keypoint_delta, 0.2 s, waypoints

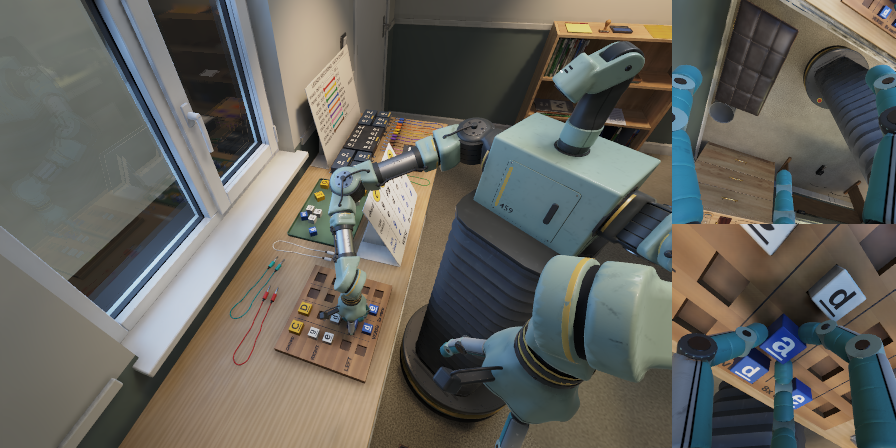R 0 972 476, 2 100 -1, 9 1 100, 32, tips 0 -25 146, 21 11 146, -21 12 146. L 183 468 116, 0 100 0, -59 0 81, 142, tips 0 82 147, 71 -41 147, -71 -41 147. Base. Camera 1820, -4 73 68, 100 6 0

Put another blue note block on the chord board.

R500504500501501515499501486t500503499i496498498m505497498 L500500500 B500500500
